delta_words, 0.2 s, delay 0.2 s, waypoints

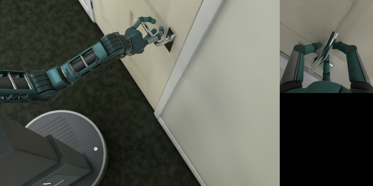R 107 1029 543, 72 26 65, 19 -96 19, 27, tips 0 -23 152, 18 10 151, -19 11 151. Camera 2053, 5 96 27, 100 -5 0

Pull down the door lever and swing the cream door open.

R right 2 down 20 near 3 tipnear 10 tipright 6 close 7t500503501i498499500m503498501
